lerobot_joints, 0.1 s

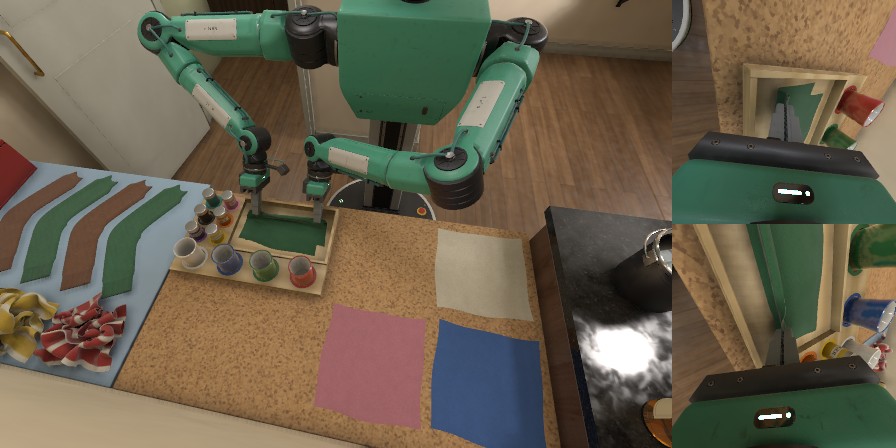R joints 77 90 -117 141 23 -55 -14, 389 -378 37, 53 -2 -85, 85 -1 53, 2. L joints 85 -17 -113 103 -126 88 37, 389 -189 38, 52 -1 -85, 85 -1 52, 2. Torso joints 626. Base. Camera 872 -23 817, -51 -12 -85, -18 98 -3
{"right_j1.pos": 77.3, "right_j2.pos": 89.5, "right_j3.pos": -116.8, "right_j4.pos": 141.2, "right_j5.pos": 22.9, "right_j6.pos": -55.0, "right_j7.pos": -13.5, "right_grip.pos": 2, "left_j1.pos": 85.4, "left_j2.pos": -16.7, "left_j3.pos": -113.2, "left_j4.pos": 103.0, "left_j5.pos": -126.3, "left_j6.pos": 87.9, "left_j7.pos": 37.3, "left_grip.pos": 2, "t1.pos": 626.1, "forward.pos": 0.0, "left.pos": 0.0, "turn_left.pos": 0.0}

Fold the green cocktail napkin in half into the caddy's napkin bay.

{"right_j1.pos": 76.5, "right_j2.pos": 89.7, "right_j3.pos": -117.4, "right_j4.pos": 141.2, "right_j5.pos": 20.1, "right_j6.pos": -54.2, "right_j7.pos": -11.9, "right_grip.pos": 0, "left_j1.pos": 85.3, "left_j2.pos": -17.2, "left_j3.pos": -113.9, "left_j4.pos": 103.1, "left_j5.pos": -127.0, "left_j6.pos": 88.5, "left_j7.pos": 38.2, "left_grip.pos": 2, "t1.pos": 626.1, "forward.pos": 0.0, "left.pos": 0.0, "turn_left.pos": 0.0}
